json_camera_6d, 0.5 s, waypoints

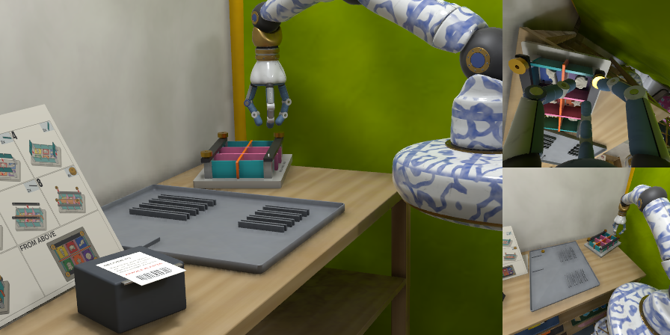R 44 -116 2065, 3 98 20, 90 6 -44, 38, tips 0 -27 147, 24 14 147, -23 13 146. Base. Camera 1286, -4 -97 -24
{"arm": {"position": [0.044, -0.116, 2.065], "rotation": [0.441, -0.196, 0.876, 0.897, 0.064, -0.438], "gripper": 0.038, "thumb": [0.000, -0.027, 0.147], "index": [0.024, 0.014, 0.147], "middle": [-0.023, 0.013, 0.146]}, "base": [0.000, 0.000, 0.000]}

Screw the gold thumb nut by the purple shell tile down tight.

{"arm": {"position": [0.067, -0.118, 2.069], "rotation": [0.442, -0.196, 0.876, 0.897, 0.065, -0.438], "gripper": 0.039, "thumb": [0.000, -0.027, 0.147], "index": [0.024, 0.014, 0.147], "middle": [-0.023, 0.013, 0.146]}, "base": [0.000, 0.000, 0.000]}
